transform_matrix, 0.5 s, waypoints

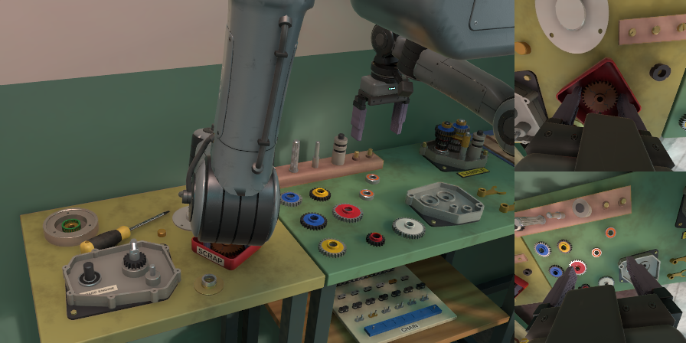R 429 -221 156, 0 0 -100, 0 -100 0, 94. L 333 167 17, 1 0 -100, -25 -97 0, 68. Base. Camera -480 511 682, 78 -38 -50, -41 -91 5
right matrix: 1.000 0.000 0.000 0.429 0.000 -1.000 0.000 -0.221 0.000 0.000 -1.000 0.156; gripper: 0.094
left matrix: 0.968 -0.250 0.005 0.333 -0.250 -0.968 0.000 0.167 0.005 -0.002 -1.000 0.017; gripper: 0.068
base: 0.000 0.000 0.000

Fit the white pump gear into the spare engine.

right matrix: 1.000 0.000 0.000 0.428 0.000 -1.000 0.000 -0.221 0.000 0.000 -1.000 0.157
left matrix: 0.969 -0.246 -0.001 0.339 -0.246 -0.969 0.002 0.165 -0.002 -0.002 -1.000 0.053; gripper: 0.072
base: 0.000 0.001 0.000
